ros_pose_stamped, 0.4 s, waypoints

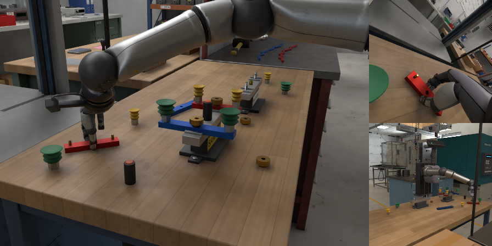R 658 -129 893, 0 0 -100, 62 -79 0, 19, tips 13 24 104, 19 55 105, 5 55 105, -8 34 51. Base. Camera 288 456 1204, 25 -90 -37, -96 -27 2
pose: {position: {x: 0.6583, y: -0.1290, z: 0.8927}, orientation: {x: 0.945, y: 0.327, z: 0.002, w: 0.000}}
gripper: {position: 0.0186}
thumb: {thumb_x: 0.0128, thumb_y: 0.0241, thumb_z: 0.1039}
index: {index_x: 0.0194, index_y: 0.0553, index_z: 0.1053}
middle: {middle_x: 0.0054, middle_y: 0.0554, middle_z: 0.1048}
ring: {ring_x: -0.0083, ring_y: 0.0343, ring_z: 0.0509}
base: {forward: 0.0000, left: 0.0000, turn_left: 0.000}

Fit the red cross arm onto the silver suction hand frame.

pose: {position: {x: 0.6521, y: -0.1373, z: 0.9214}, orientation: {x: 0.943, y: 0.331, z: -0.002, w: 0.000}}
gripper: {position: 0.0037}
thumb: {thumb_x: 0.0148, thumb_y: 0.0435, thumb_z: 0.0968}
index: {index_x: 0.0181, index_y: 0.0433, index_z: 0.1020}
middle: {middle_x: 0.0047, middle_y: 0.0458, middle_z: 0.1010}
ring: {ring_x: -0.0083, ring_y: 0.0348, ring_z: 0.0484}
base: {forward: -0.0003, left: -0.0001, turn_left: 0.000}
